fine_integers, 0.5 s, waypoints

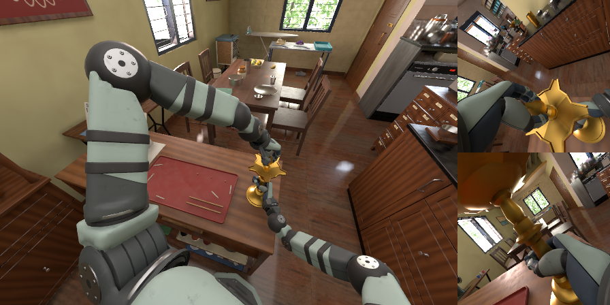R 524 161 955, 17 98 -2, 98 -17 2, 0, tips 12 40 102, 17 43 106, 4 37 103, -10 38 102. L 516 121 1114, 0 1 -100, -88 48 1, 21, tips 14 -22 104, 20 -56 105, 5 -54 106, -9 -34 48. Base. Head 33 46. Camera 123 45 1548, 58 37 -72, 54 -84 0
52380,16105,95491,-13438,-11528,-13411,0,1248,3999,10151,1726,4325,10566,378,3711,10323,-1018,3836,10242,51564,12127,111445,-16086,26975,137,2109,1354,-2169,10433,1993,-5644,10543,458,-5433,10553,-878,-3443,4842,0,0,0,5697,8026

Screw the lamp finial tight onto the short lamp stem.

52409,16108,95493,-13414,-11540,-13401,4,1484,5336,9476,1598,2851,9883,350,3498,10198,-1018,3829,10242,51498,12136,111341,-265,31516,174,640,1396,-3781,9923,1865,-4703,10251,445,-4549,10161,-880,-3622,4672,-16,15,3,5694,8026
